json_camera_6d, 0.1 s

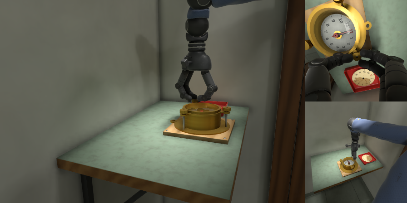R 159 -4 836, 3 97 23, -70 -15 70, 14, tips 0 -19 158, 15 19 160, -15 17 161. Base. Camera 279, -3 -97 -23
{"arm": {"position": [0.159, -0.004, 0.836], "rotation": [-0.711, 0.187, -0.678, -0.703, -0.146, 0.696], "gripper": 0.014, "thumb": [0.000, -0.019, 0.158], "index": [0.015, 0.019, 0.160], "middle": [-0.015, 0.017, 0.161]}, "base": [0.000, 0.000, 0.000]}

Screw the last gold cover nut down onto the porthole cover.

{"arm": {"position": [0.159, -0.005, 0.835], "rotation": [-0.738, 0.182, -0.650, -0.674, -0.155, 0.722], "gripper": 0.016, "thumb": [0.000, -0.021, 0.158], "index": [0.015, 0.020, 0.160], "middle": [-0.015, 0.018, 0.161]}, "base": [0.000, 0.000, 0.000]}
